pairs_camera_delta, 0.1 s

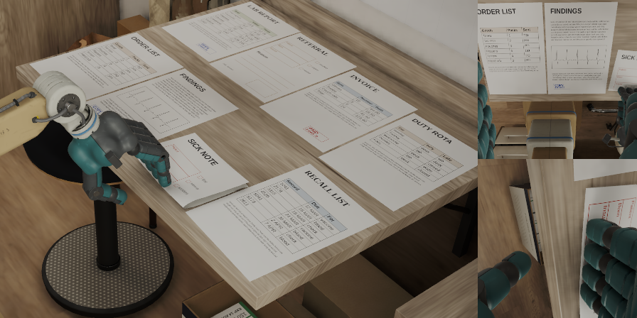R -202 39 1550, 39 55 74, 76 -64 7, 61, tips 0 -45 180, 43 42 183, 14 42 183, -14 42 183, -43 42 183. L -195 -416 1613, -6 80 60, 62 50 -61, 156, tips 0 97 180, 43 -93 183, 14 -93 183, -14 -93 183, -43 -93 183. Camera 1728, 5 -80 -60

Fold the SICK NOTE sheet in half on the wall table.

R: position x=-1 y=-2 z=-2 rotation rx=-0.1 ry=-0.2 rz=+0.3 grip=-2 thumb thumb_x=+0 thumb_y=+0 thumb_z=+0 index index_x=+0 index_y=+0 index_z=+0 middle middle_x=+0 middle_y=+0 middle_z=+0 ring ring_x=+0 ring_y=+0 ring_z=+0 little little_x=+0 little_y=+0 little_z=+0 | L: position x=+0 y=+0 z=+0 rotation rx=+0.0 ry=+0.1 rz=-0.1
